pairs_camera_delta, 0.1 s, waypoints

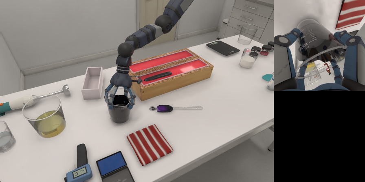R -89 59 859, -15 96 22, -38 14 -91, 127, tips 0 -76 147, 63 -1 147, -1 67 147, -59 -1 147. Base. Camera 704, -1 -76 -65

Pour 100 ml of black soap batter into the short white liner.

position x=+0 y=+0 z=+0 rotation rx=-0.5 ry=-0.2 rz=+0.2 grip=-15 thumb thumb_x=+0 thumb_y=+41 thumb_z=-1 index index_x=-54 index_y=+1 index_z=-14 middle middle_x=+1 middle_y=-48 middle_z=-5 ring ring_x=+51 ring_y=+1 ring_z=-15 | base forward=+0 left=+0 turn_left=+0.0
